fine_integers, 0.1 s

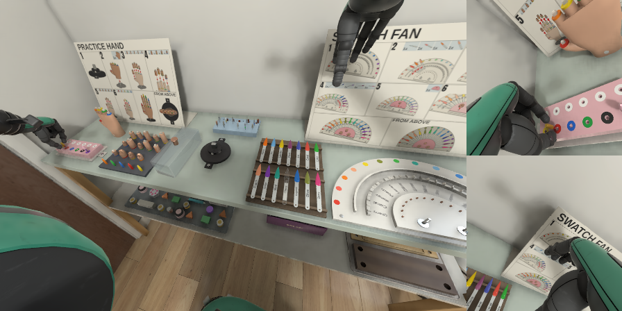R 602 4 257, 0 0 -100, 100 0 0, 96, tips 15 -12 123, 21 106 124, 4 106 125, -13 107 122, -28 104 102. L 340 832 51, -1 19 -98, -88 -46 -8, 5, tips 15 -33 125, 15 -61 126, 7 -44 71, -10 -41 64, -21 -40 58. Camera 182 37 402, 61 35 -71, 40 -91 -10
60169,402,25673,-22211,-22212,8,9600,1496,-1202,12307,2110,10563,12425,395,10632,12533,-1254,10667,12163,-2814,10435,10223,34047,83180,5066,-25527,15361,1565,486,1510,-3261,12485,1535,-6141,12587,657,-4353,7138,-957,-4059,6438,-2143,-4009,5762

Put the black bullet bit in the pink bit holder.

60173,394,25671,-22227,-22195,8,9600,1492,-1200,12307,2113,10562,12425,393,10631,12533,-1256,10666,12164,-2816,10434,10224,34070,83195,5967,-25526,15362,1565,467,1490,-3206,12485,1538,-6141,12485,657,-4352,7344,-961,-4062,6516,-2139,-4010,5872
